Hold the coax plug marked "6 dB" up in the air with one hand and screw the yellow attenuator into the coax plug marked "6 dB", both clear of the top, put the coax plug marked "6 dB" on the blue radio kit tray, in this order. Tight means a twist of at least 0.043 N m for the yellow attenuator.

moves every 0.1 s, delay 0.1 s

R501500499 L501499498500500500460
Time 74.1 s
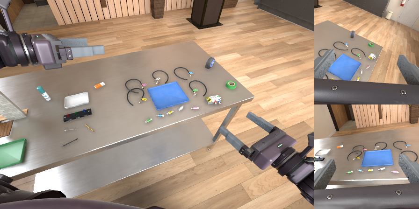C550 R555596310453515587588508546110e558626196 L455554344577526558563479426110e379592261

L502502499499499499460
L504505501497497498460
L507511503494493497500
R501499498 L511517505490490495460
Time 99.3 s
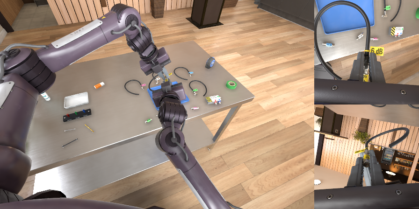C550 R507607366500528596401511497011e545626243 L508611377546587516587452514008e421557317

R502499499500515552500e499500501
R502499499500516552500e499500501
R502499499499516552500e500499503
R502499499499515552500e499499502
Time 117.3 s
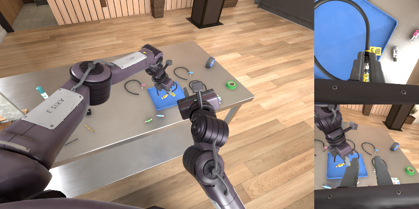C550 R527595345500528596593464511026e559629229 L515656394538592513566483427008e458569318

L500526498e528521487
L500518498501500500500e519516490
L499510497e508510495
L498505496e503506498
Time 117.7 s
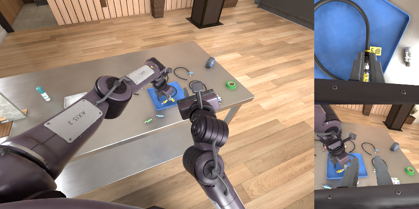C550 R527596345500528596593464511026e559629229 L515665394538591514566484426008e466575314

Le502503499
hold
hold
hold
hold
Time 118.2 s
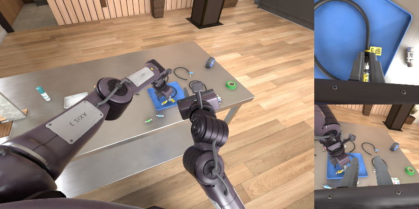C550 R527596345500528596593464511026e559629229 L515666394538591514566484426008e466576314

hold
hold
R499499499
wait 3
L499499496500500501510
hold
hold
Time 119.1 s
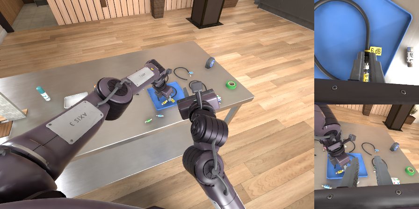C550 R526596345500528596593464511026e559629229 L515666394538591514566484426008e467576314

hold
hold
hold
L495494495500500500504e486492507
L491483493e467481515
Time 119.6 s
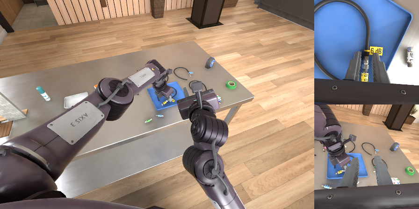C550 R526596345500528596593464511026e559629229 L515666394537592514566484426022e464574315

L486468493500500500528e455473515
L481455491
L481455489
L486464491
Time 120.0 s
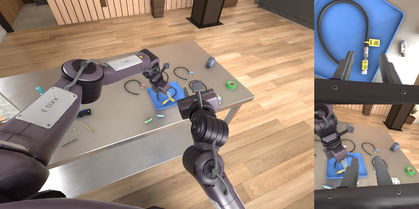C550 R526595345500528596593464511026e559629229 L509650392537592515566485427050e442561320

L492477494
L498490496
hold
hold
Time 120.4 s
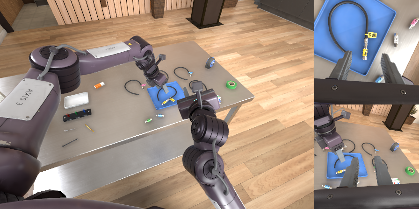C550 R527595345500528596593464511026e559629230 L506642390537592514566484426050e438558321

hold
hold
hold
L499499498
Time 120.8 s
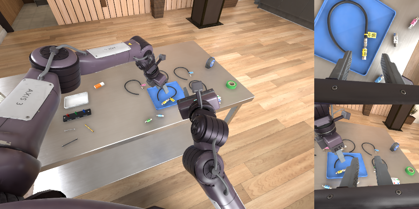C550 R527595345500528596593464511026e559629229 L506643390537592514566484426050e438558321

hold
L499499498
hold
hold
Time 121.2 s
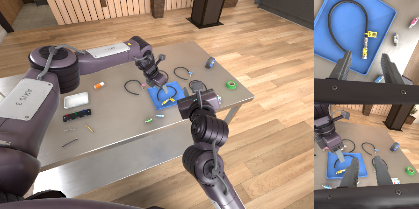C550 R526595345500528596593464511026e559629229 L505643390537592514566484426050e437558320

hold
hold
hold
hold
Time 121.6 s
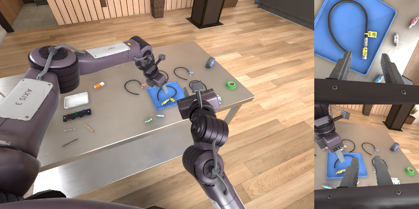C550 R526595345500528596593464511026e559629229 L505643390537592514566484426050e437558321

hold
hold
hold
hold
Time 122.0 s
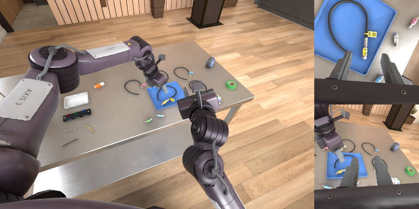C550 R526595345500528596593464511026e559629229 L505643390537592514566484426050e437558321

done
